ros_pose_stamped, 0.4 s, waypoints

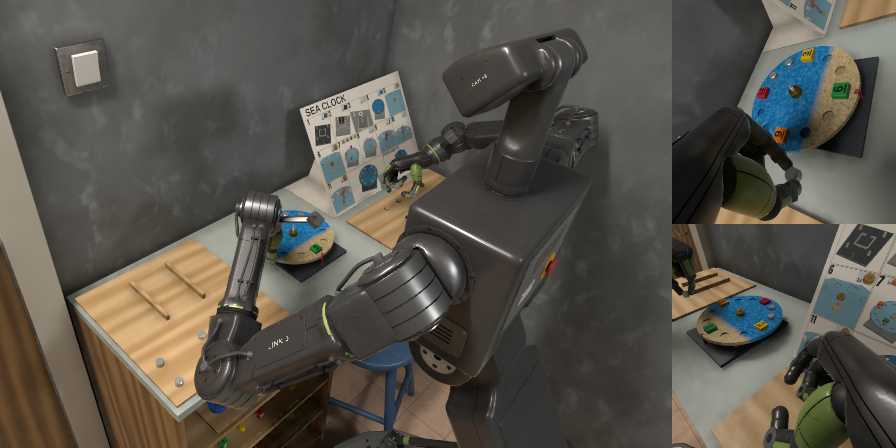R 375 -345 96, -20 61 -77, 91 40 9, 13, tips 17 27 107, 17 67 108, 6 43 74, -10 40 66, -21 39 60. L 444 34 85, -1 0 -100, -64 76 1, 3, tips 15 -34 124, 16 -60 125, 7 -44 63, -10 -41 57, -22 -41 51. Base. Camera -164 679 864, 45 -65 -61, -77 -63 9
right_pose: {position: {x: 0.3748, y: -0.3450, z: 0.0958}, orientation: {x: -0.501, y: -0.795, z: -0.220, w: 0.263}}
right_gripper: {position: 0.0129}
right_thumb: {thumb_x: 0.0169, thumb_y: 0.0271, thumb_z: 0.1065}
right_index: {index_x: 0.0173, index_y: 0.0668, index_z: 0.1080}
right_middle: {middle_x: 0.0065, middle_y: 0.0434, middle_z: 0.0744}
right_ring: {ring_x: -0.0099, ring_y: 0.0401, ring_z: 0.0661}
right_little: {little_x: -0.0215, little_y: 0.0387, little_z: 0.0599}
left_pose: {position: {x: 0.4445, y: 0.0339, z: 0.0853}, orientation: {x: 0.343, y: -0.939, z: -0.001, w: 0.005}}
left_gripper: {position: 0.0027}
left_thumb: {thumb_x: 0.0151, thumb_y: -0.0343, thumb_z: 0.1239}
left_index: {index_x: 0.0156, index_y: -0.0597, index_z: 0.1251}
left_middle: {middle_x: 0.0067, middle_y: -0.0443, middle_z: 0.0629}
left_ring: {ring_x: -0.0103, ring_y: -0.0414, ring_z: 0.0569}
left_little: {little_x: -0.0217, little_y: -0.0411, little_z: 0.0513}
base: {forward: 0.0000, left: 0.0000, turn_left: 0.000}

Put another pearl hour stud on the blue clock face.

right_pose: {position: {x: 0.3748, y: -0.3451, z: 0.0957}, orientation: {x: -0.501, y: -0.795, z: -0.220, w: 0.263}}
right_gripper: {position: 0.0136}
right_thumb: {thumb_x: 0.0170, thumb_y: 0.0269, thumb_z: 0.1066}
right_index: {index_x: 0.0181, index_y: 0.0665, index_z: 0.1079}
right_middle: {middle_x: 0.0057, middle_y: 0.0438, middle_z: 0.0740}
right_ring: {ring_x: -0.0100, ring_y: 0.0401, ring_z: 0.0659}
right_little: {little_x: -0.0212, little_y: 0.0386, little_z: 0.0600}
left_pose: {position: {x: 0.4532, y: -0.0588, z: 0.0932}, orientation: {x: 0.260, y: -0.966, z: 0.003, w: 0.002}}
left_gripper: {position: 0.0000}
left_thumb: {thumb_x: 0.0161, thumb_y: -0.0452, thumb_z: 0.1209}
left_index: {index_x: 0.0177, index_y: -0.0487, index_z: 0.1218}
left_middle: {middle_x: 0.0066, middle_y: -0.0450, middle_z: 0.0624}
left_ring: {ring_x: -0.0104, ring_y: -0.0428, ring_z: 0.0555}
left_little: {little_x: -0.0212, little_y: -0.0410, little_z: 0.0514}
base: {forward: -0.0001, left: 0.0000, turn_left: 0.000}
